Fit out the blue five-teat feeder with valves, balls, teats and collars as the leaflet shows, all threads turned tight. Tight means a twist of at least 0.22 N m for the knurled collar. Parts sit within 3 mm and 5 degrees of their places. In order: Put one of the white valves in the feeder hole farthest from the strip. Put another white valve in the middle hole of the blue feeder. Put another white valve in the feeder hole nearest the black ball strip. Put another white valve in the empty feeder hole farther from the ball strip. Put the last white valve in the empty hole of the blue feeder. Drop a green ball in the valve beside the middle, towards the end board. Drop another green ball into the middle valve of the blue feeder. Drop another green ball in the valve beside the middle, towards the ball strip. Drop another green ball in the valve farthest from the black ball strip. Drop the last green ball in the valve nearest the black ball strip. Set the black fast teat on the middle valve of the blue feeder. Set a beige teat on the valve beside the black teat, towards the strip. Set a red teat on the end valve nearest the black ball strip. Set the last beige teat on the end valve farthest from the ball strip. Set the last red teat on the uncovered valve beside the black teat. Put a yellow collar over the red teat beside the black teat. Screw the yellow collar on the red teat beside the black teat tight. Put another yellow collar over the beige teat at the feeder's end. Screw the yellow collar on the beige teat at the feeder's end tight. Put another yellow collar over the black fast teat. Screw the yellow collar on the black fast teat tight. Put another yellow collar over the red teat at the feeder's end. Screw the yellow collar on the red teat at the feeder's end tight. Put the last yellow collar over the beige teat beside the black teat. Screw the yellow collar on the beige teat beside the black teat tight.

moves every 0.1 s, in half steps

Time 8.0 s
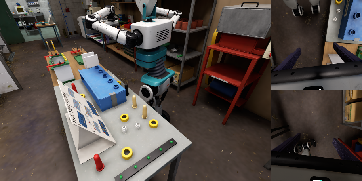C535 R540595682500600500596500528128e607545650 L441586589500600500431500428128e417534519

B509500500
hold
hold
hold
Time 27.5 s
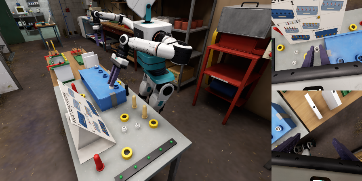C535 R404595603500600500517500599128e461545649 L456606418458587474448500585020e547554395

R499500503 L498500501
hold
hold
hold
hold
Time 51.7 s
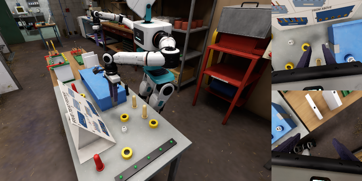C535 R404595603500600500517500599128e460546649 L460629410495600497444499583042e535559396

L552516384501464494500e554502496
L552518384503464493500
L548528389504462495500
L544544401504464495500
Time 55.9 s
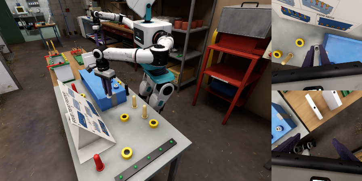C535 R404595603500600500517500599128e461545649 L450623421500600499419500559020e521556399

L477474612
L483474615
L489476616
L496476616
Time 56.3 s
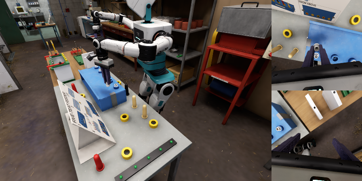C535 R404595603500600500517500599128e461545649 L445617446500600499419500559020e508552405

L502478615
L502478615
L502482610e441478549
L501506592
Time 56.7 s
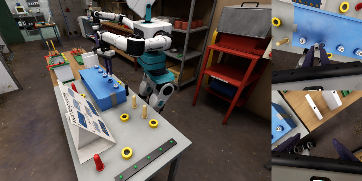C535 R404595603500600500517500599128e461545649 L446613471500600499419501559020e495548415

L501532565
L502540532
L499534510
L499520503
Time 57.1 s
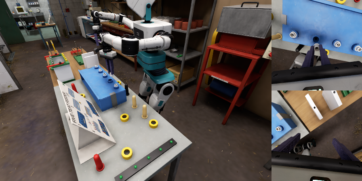C535 R404595603500600500517500599128e461545649 L446620480500600500419500559020e489551419

L500506500
hold
hold
L490502485
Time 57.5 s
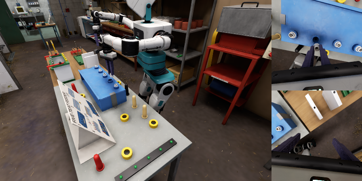C535 R404595603500600500517500599128e461545649 L446621480500600500419500559020e489551419

L482504471
L484510472
L489516483
L496518493
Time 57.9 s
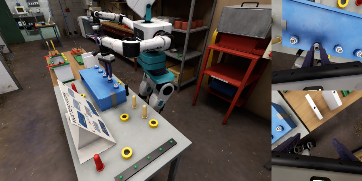C535 R404595603500600500517500599128e461545649 L443623475500600500419500559020e491553417

L499520498
L500520500
L498520501
L500522500
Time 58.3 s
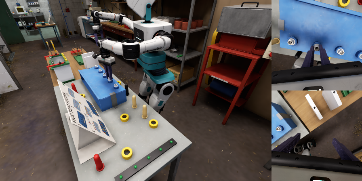C535 R404595603500600500517500599128e461545649 L443628475500600500419500559020e490555417

L500518500
L500510500
L500504500
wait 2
L500502500500500500511
hold
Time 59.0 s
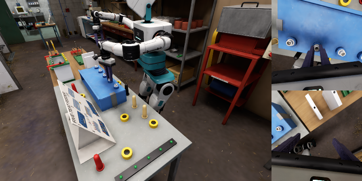C535 R404595603500600500517500599128e461545649 L443630475500600500419500559020e490556417

hold
hold
L500500500
hold
hold
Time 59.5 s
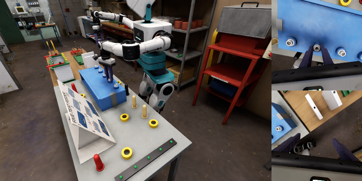C535 R404595603500600500517500599128e461545649 L443630475500600500419500559031e490556417

hold
L500474500
L500448493
L505448456498498501500
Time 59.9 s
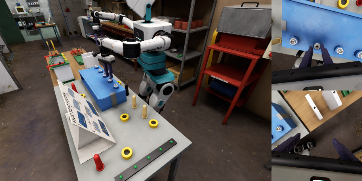C535 R404595603500600500517500599128e461545649 L443623474500600500419500559031e491554417

L509466418498494501500
L516490390497492502500
L517512378495494503500e575502447
Re497504499 L516522373494494502500
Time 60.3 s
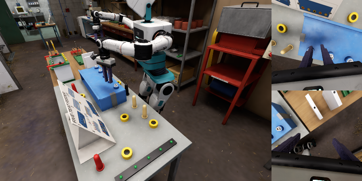C535 R404595603500600500517500599128e461544649 L446622449497600497416500555031e505553406

L515524374494492502500
L516524373494492502500
L518522372495494503500
L521522373495494503500
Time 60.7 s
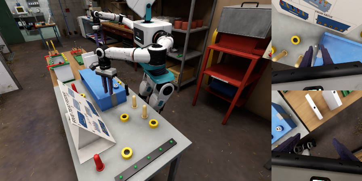C535 R404595603500600500517500599128e460545649 L450627421496600494414500550031e521556399

L522522375495492503500e559506484
L526524377494492502500e552502488
L530524376494492502500
L536524378495492503500
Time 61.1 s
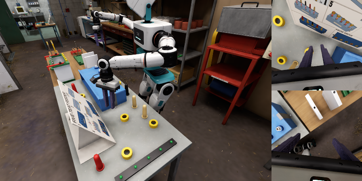C535 R404595603500600500517500599128e460545649 L456632394495599490411500545031e533558396

L539524378493492504500
L542524380492492503500
L546524383492492503500
L552526384492490503500
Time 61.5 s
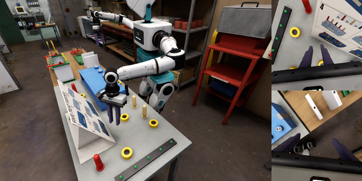C535 R404595603500600500517500599128e460545649 L466638368494599485408500539031e542561395

L556524386492490503500
L559524389492492503500
L562526389492492503500
L563526391492490503500e509502499
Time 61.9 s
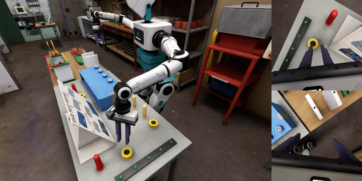C535 R404595603500600500517500599128e460545649 L479643343493598480406500533031e547563395

L563526394492490503500
L553526405492492503500
L543528423494494502500
L525532453
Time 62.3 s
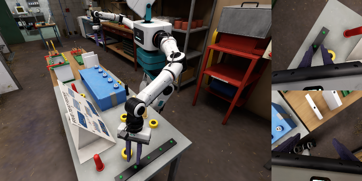C535 R404595603500600500517500599128e460545649 L490649324493597476404500528031e544565395

L510534479
L501522494
hold
hold
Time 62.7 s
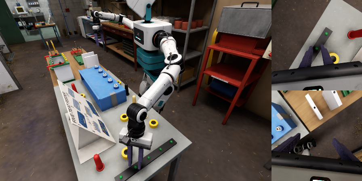C535 R404595603500600500517500599128e460545649 L491653323493597476404500528031e541567395

hold
hold
hold
L500512500
L502524499
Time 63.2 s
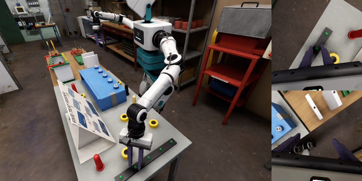C535 R404595603500600500517500599128e460545649 L491655323493597475404500528031e541568395

L502528499
L500522500
hold
L500502500
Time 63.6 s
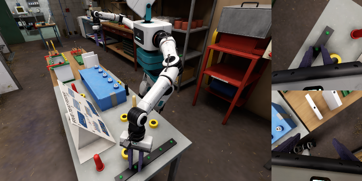C535 R404595603500600500517500599128e460545649 L491658323493597475404500528031e540569396

L500500500500500500478
hold
hold
hold
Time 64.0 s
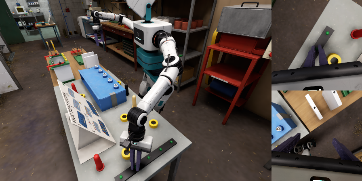C535 R404595603500600500517500599128e460545649 L491658323493597476404500528012e540569396

hold
hold
L500476500
L497450507
L489428531500506500500
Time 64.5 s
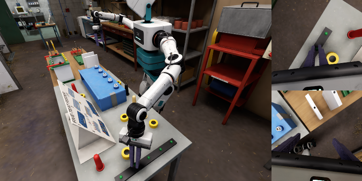C535 R404595603500600500517500599128e460545649 L490651324493597475404500528012e542567395

L478424559500516500500
L467442585500524500500
L459466607502530499500
L454478614502532499500
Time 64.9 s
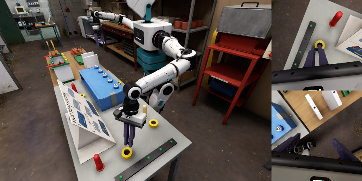C535 R404595603500600500517500599128e460545649 L483640344488596476411501546012e555562396

L454482617502532499500
L455482619503532501500
L454482617503532501500
L455484616503532501500
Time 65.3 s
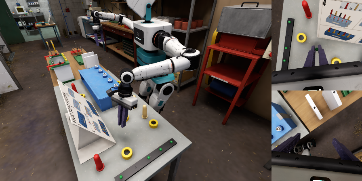C535 R404595603500600500517500599128e460545649 L473635369483596480425500566012e558562396

L457484618502534499500e483492496
Re503496501 L455484619502532499500e473490496
L453484620502532499500e463492495
L454482617502532499500e459494495
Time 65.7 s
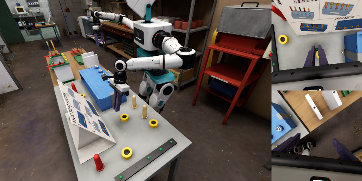C535 R404595603500600500517500599128e461545649 L463632395479596484443501582012e553560396

L455480616503532501500
L457482615503532501500
L457484618502532499500
L455482619500532500500
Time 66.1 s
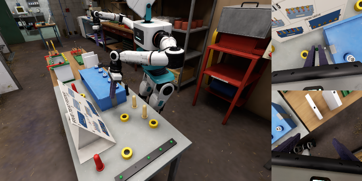C535 R404595603500600500517500599128e461545649 L454628421476597490465501593012e540559395

L455480616500532500500e421482510
L455480616503532501500
L457482615502532499500
L458482617500532500500
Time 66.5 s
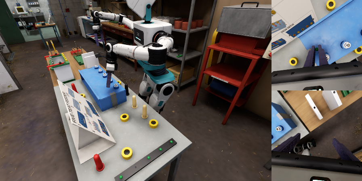C535 R404595603500600500517500599128e461545649 L444623446475597496488501599012e521556399

L458482617501532502500
L457480618503532501500
L457482618503532501500e413484553
L455482616501532502500
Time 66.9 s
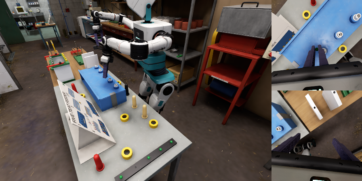C535 R404595603500600500517500599128e461545649 L435619472475597503513500599012e501553409

L457482615501530502500
L458482617500530500500
L458480617501532502500
L459480614501532502500
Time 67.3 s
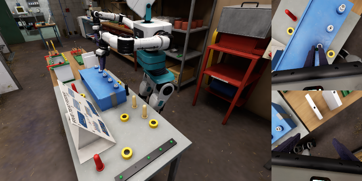C535 R404595603500600500517500599128e461545649 L425615498476597509536500593012e483551426

L461486610501530502500
L467508593501526502500
L474532567501520502500
L487540535
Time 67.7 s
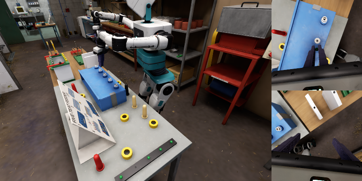C535 R404595603500600500517500599128e461545649 L419619516478597513551500586012e474553442

L495536510
L500520500
hold
hold
hold
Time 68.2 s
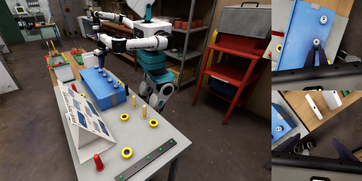C535 R404595603500600500517500599128e461545649 L419622516478597513551500586012e473555443

L485502507
L472504516
L471508518
L476512515
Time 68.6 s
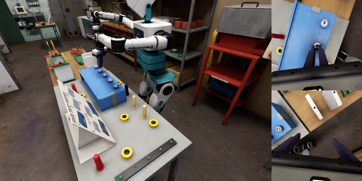C535 R404595603500600500517500599128e461545649 L414623519478597513551500586012e471556448

L487514509
L495514503
hold
L500502500
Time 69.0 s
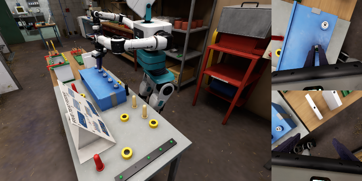C535 R404595603500600500517500599128e461545649 L413626520478597513551500586012e471558450

hold
hold
L500500500500500500510
hold
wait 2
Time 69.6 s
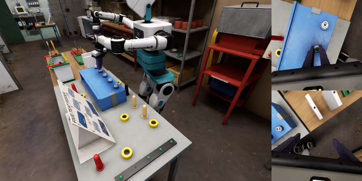C535 R404595603500600500517500599128e461545649 L413626520478597513551500586023e470558450

hold
hold
hold
hold
L499474498
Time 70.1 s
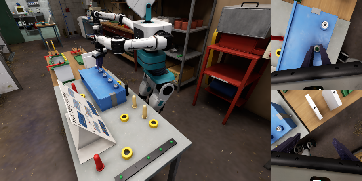C535 R404595603500600500517500599128e461545649 L413626520478597513551500586022e470558450

L501446494500500500509
L510420479500498500500
L523412457499492498500e521446463
L538438426498476497500
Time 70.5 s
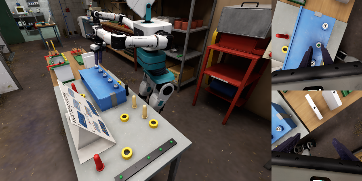C535 R404595603500600500517500599128e461545649 L415610515477597512549500587031e473549445

L550476399498460494500
L556508386498456494500
L557524385498458494500
L557530385498460494500
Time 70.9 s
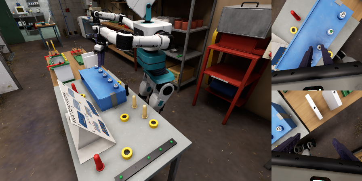C535 R404595603500600500517500599128e461545649 L426609492478597505521500598031e484547427

L557530385498460494500
L559530384500460493500
L559530384500460493500
L558530387498460494500e583508440
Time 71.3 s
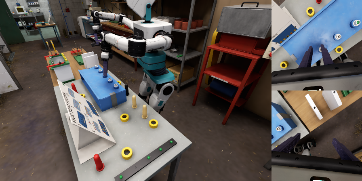C535 R404595603500600500517500599128e461545649 L439615467481598499490499600031e500551410

L557528388498462494500
L557526388501462494500
L558528390501462494500
L558528390501460494500
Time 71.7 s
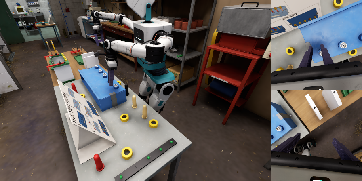C535 R404595603500600500517500599128e461545649 L451621442485599495462499592031e520554399

L557528388501460494500
L557528388501462494500
L558528390501462494500
L557528388501460497500
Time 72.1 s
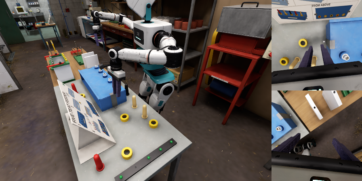C535 R404595603500600500517500599128e461545649 L464628418491599493436499577031e540559395

L557528388501460497500
L558528390502462496500
L558526390502462496500
L556526391502460496500
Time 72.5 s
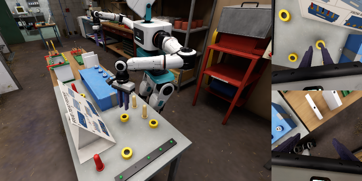C535 R404595603500600500517500599128e461545649 L477634393495600493416500555031e555561396

L554526392503460498500
L556528391503462498500
L558528390503462498500
L556528391502462499500
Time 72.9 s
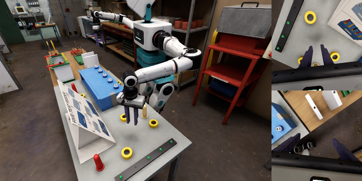C535 R404595603500600500517500599128e461545649 L489640369499600496404500528031e560562397

L556526391502460499500
Re500502500 L554526392502460499500e476498496
L551528394502462499500
L546526404503466501500
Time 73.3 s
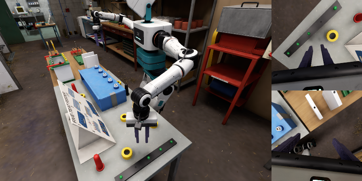C535 R404595603500600500517500599128e461545649 L501646345500600499400500498031e555562396

L539530423502472499500
L522532453500484500500
L506534480
L501522494497500499500
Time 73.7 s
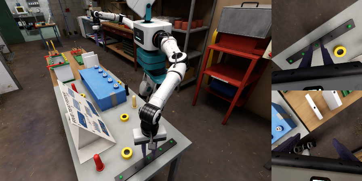C535 R404595603500600500517500599128e461545649 L507653334500600501401500484031e546566395

L499506498
hold
hold
hold
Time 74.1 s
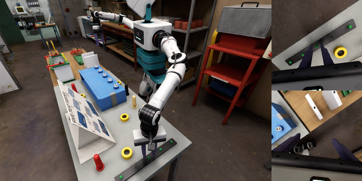C535 R404595603500600500517500599128e461545649 L507654334500600500401500485031e546566395

hold
L500514500
L501526502
L501526502
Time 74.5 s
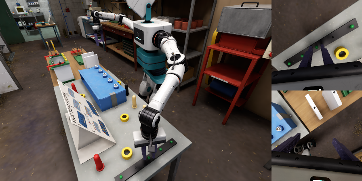C535 R404595603500600500517500599128e461545649 L507657334500600500401500485031e545567395

L500520500
hold
L500504500
L500500500
L500500500500500500478
hold
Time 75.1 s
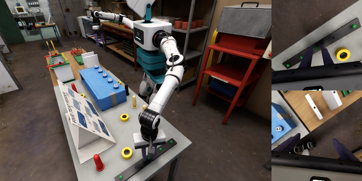C535 R404595603500600500517500599128e461545649 L507659334500600500401500485031e544568395

hold
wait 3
L500500500500500500496
hold
hold
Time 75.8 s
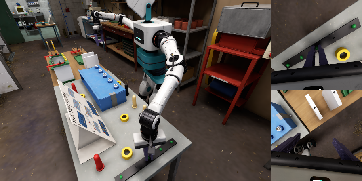C535 R404595603500600500517500599128e461545649 L507659334500600500401500485012e544568395

L499474503
L492450510
L473442539500504500500
L449448573500508500500
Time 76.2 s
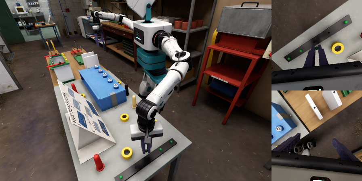C535 R404595603500600500517500599128e461545649 L503649340500600499401500487012e550564395

L435458591502510499500
L429468600503510501500
L426474604503510501500
L426476604502510499500
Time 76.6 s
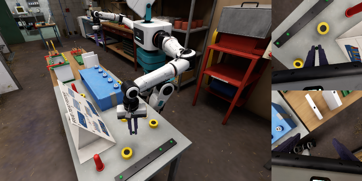C535 R404595603500600500517500599128e460545649 L488642362500600499400500494012e554562396

Re500500500 L426476604502510499500e472488497
L426476604503510501500e466486498
L430476606503512501500e458490498
L434476609502512499500e452490500
